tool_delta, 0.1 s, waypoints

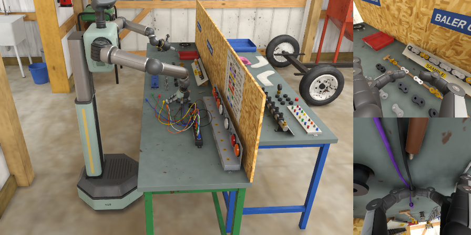R 41 1050 2077, -8 89 45, -100 -10 1, 7, tips 0 -12 130, 23 98 133, 0 13 131, -23 92 138. L -13 830 2644, 70 47 54, 61 -1 -79, 25, tips 0 23 129, 23 -102 129, 0 -20 131, -23 -103 129. Base. Camera 1057, 0 49 87, 100 0 0

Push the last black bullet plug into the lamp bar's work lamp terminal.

R500500500501500500493t500524479i500494505m500465469r500497502 L500500501500500500501t500500500i500500500m500500500r500500500 B500500500
